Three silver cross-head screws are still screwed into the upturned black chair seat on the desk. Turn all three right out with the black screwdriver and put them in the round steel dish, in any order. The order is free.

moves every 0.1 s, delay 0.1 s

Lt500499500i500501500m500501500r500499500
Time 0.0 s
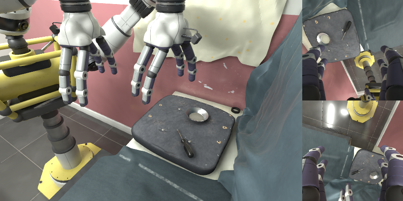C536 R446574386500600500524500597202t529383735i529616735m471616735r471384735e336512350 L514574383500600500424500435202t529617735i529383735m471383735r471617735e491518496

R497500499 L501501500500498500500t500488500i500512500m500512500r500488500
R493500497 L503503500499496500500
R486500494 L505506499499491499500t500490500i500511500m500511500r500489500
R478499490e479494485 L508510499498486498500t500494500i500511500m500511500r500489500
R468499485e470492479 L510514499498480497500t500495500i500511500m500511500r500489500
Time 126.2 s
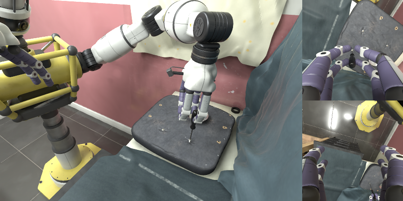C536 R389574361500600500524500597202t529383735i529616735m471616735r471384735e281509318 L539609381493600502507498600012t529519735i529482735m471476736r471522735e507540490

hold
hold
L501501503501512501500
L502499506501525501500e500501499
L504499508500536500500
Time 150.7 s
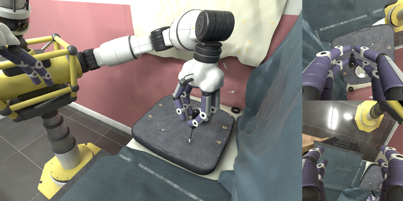C536 R389574361500600500524500597202t529383735i529616735m471616735r471384735e281508318 L542609376495600495425499566012t529519735i529482735m471476736r471522735e517562488

L510504495500451501500e499495503
L512504497500449501500e499495505
L512504498499450500500e500495507
L512504501499451500500e500495508
L511504503499451500500e500496509
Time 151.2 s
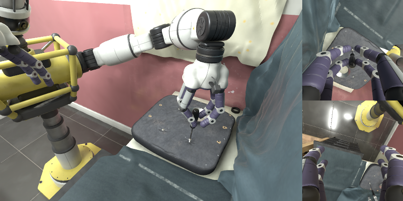C536 R389574361500600500524500597202t529383735i529616735m471616735r471384735e281508318 L547609374500600493401499489012t529519735i529482735m471476736r471522735e516559489

L511504504499451500500e500497508
L510504506499453499500e500495508
L508504508499452499500e500495508
L507504509499451499500e499494508
L506504510499452499500e499493505
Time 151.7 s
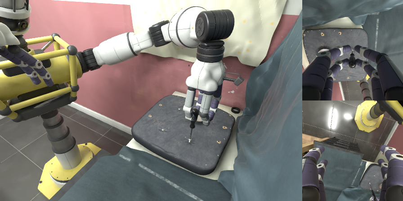C536 R389574361500600500524500597202t529383735i529616735m471616735r471384735e281508318 L552609378506600495447499415012t529519735i529482735m471476735r471522735e515556491

L504504510500452499500e498493505
L502504511500452500500e498494504
L500504511500452500500e498494503
L498504510500452499500e497493503
L496504509501453499500
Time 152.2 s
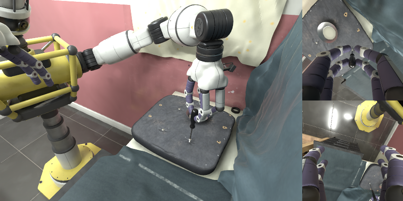C536 R389574361500600500524500597202t529383735i529616735m471616735r471384735e281509318 L553609384508600501541498409012t529519735i529482735m471476735r471522735e513551493

L494504509501452499500
L493504507501451500500
L492504506501452500500
L492504504501452500500e496493498
L490504503501451500500e495491498
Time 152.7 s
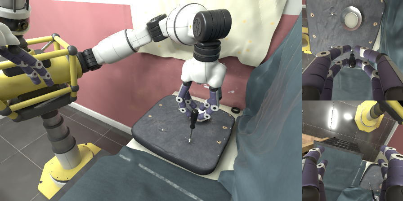C536 R389574361500600500524500597202t529383735i529616735m471616735r471384735e281509318 L548609388503600507597498476012t529519735i529482735m471476735r471522735e512548493

L490504501501452500500
L491504499501452500500
L491504497501452500500
L491504495501453501500
L493504493501452501500e495493494
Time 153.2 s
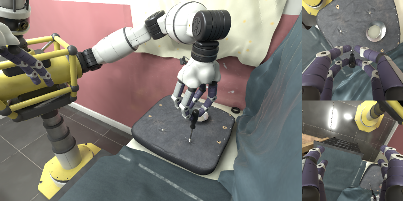C536 R389574361500600500524500597202t529383735i529616735m471616735r471384735e281509318 L542608387497600506580499560012t529519735i529482735m471476735r471522735e510545492

L495504492501451501500
L495504491501452501500
L497504492501459501500
L499504493500468501500
L500504496500482501500
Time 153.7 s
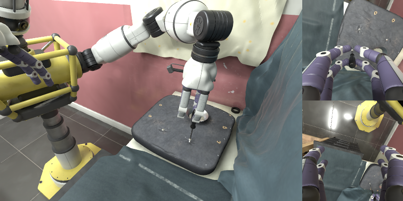C536 R389574361500600500524500597202t529383735i529616735m471616735r471384735e281509318 L539608382493600502514499599012t529519735i529482735m471476735r471522735e508541490

hold
hold
hold
L501501503500511500500
L502499506501524500500
L504499508501536501500e502505498
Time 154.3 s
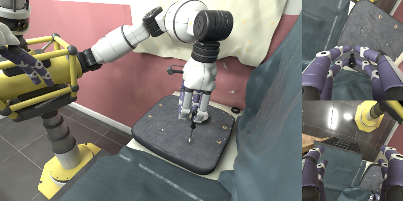C536 R389574361500600500524500597202t529383735i529616735m471616735r471384735e281509318 L539608383493600503521499598012t529519735i529482735m471476736r471522735e508542491

L505499509500544501500e503504500
L507500509500548500500
L508500508501547499500
L509500506501547499500
L509500504501547500500
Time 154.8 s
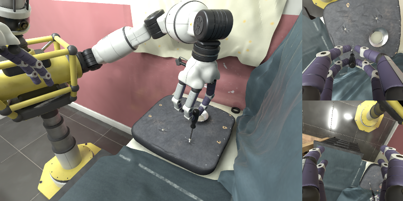C536 R389574361500600500524500597202t529383735i529616735m471616735r471384735e281508318 L543608387497600507583499556012t529519735i529482735m471476736r471522735e510544492

L510500503501547500500e502505500
L511501500500547499500e502503502
L511500498500547499500e502504503
L510499497500546499500e503505502
L509500495500547499500e503506502
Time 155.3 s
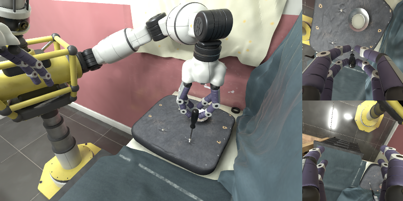C536 R389574361500600500524500597202t529383735i529616735m471616735r471384735e281508318 L549608388503600507596499471012t529519735i529482735m471476736r471522735e511548492

L508500493500547499500e503506502
L507501492500546499500e503506502
L506500491499546499500e504506501
L504500491499546499500e504507502
L502500490499546499500e504507501
